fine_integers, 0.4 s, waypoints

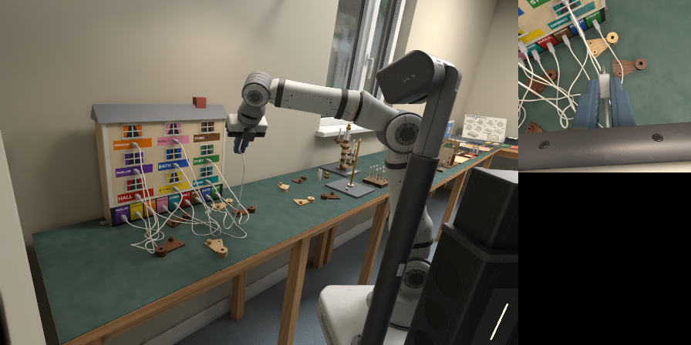R 277 500 1029, 53 14 -84, 25 -97 0, 11. Base. Camera -578 539 1246, 94 -12 -32, -9 -99 9
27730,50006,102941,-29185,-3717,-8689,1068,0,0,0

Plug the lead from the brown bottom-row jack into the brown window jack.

37714,56583,103436,-26172,-8592,-9823,0,-4,1,0
